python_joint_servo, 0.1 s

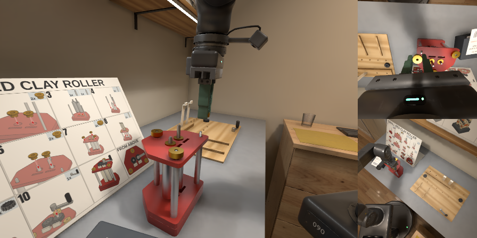R joints 17 19 92 -1 69 -165, 432 -186 209, 0 -1 -100, 53 85 -1, 25. Torso joints 424. Base. Camera 561 150 291, -20 -94 -28, -98 19 4
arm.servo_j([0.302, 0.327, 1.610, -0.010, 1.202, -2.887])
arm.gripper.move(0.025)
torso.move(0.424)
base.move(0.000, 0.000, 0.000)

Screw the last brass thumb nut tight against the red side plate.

arm.servo_j([0.278, 0.352, 1.621, 0.002, 1.170, -2.946])
arm.gripper.move(0.001)
